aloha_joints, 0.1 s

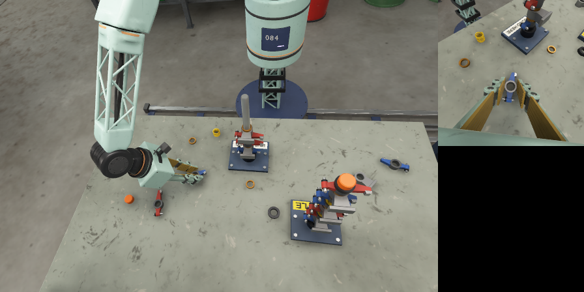R joints 26 70 70 15 68 19, 798 -282 30, -30 41 -87, 81 59 0, 34. Torso joints 162. Camera 1156 -19 837, -51 -19 -84, -14 98 -14
[0.450, 1.217, 1.223, 0.258, 1.186, 0.335, 0.20, 0.162]

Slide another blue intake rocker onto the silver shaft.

[0.450, 1.201, 1.231, 0.258, 1.193, 0.337, 0.14, 0.162]
